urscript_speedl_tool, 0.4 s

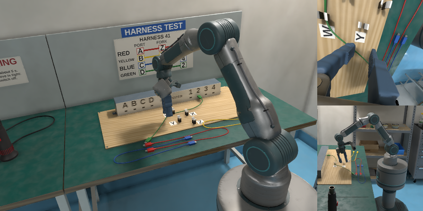R 11 601 1030, 7 96 -27, 23 -28 -93, 40. Base. Camera 679, -3 47 88, 100 7 0

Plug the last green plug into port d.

speedl(in_tool([-0.202, 0.122, 0.046, 0.04, 0.33, -1.13]), a=5)
rq_move(143)
set_base([0.000, 0.000, 0.000])
